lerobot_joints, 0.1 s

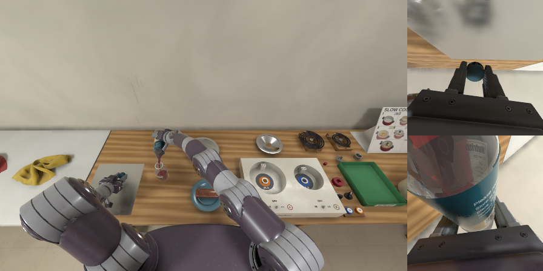R joints -33 98 -12 35 68 14 -23, 656 264 151, 54 62 -58, -15 74 66, 62. L joints 53 43 85 29 106 44 -162, 450 455 54, 80 -5 -60, 15 98 12, 33. Torso joints 872. Base. Head 0 49. Camera 22 3 886, 66 0 -75, 0 -100 0
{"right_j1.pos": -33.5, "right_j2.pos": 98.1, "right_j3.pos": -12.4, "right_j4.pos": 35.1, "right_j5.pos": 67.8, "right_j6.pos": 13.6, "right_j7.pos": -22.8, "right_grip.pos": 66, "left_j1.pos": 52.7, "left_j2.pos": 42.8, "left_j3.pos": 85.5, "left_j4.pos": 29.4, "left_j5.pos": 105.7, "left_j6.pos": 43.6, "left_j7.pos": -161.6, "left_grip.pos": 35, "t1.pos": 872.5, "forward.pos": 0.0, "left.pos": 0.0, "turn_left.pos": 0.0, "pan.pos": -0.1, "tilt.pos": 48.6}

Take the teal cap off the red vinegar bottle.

{"right_j1.pos": -33.7, "right_j2.pos": 98.2, "right_j3.pos": -12.5, "right_j4.pos": 34.7, "right_j5.pos": 65.2, "right_j6.pos": 13.7, "right_j7.pos": -21.0, "right_grip.pos": 59, "left_j1.pos": 52.7, "left_j2.pos": 42.8, "left_j3.pos": 85.5, "left_j4.pos": 29.4, "left_j5.pos": 105.6, "left_j6.pos": 43.6, "left_j7.pos": -161.6, "left_grip.pos": 29, "t1.pos": 872.5, "forward.pos": -0.1, "left.pos": 0.0, "turn_left.pos": 0.0, "pan.pos": -0.1, "tilt.pos": 48.6}
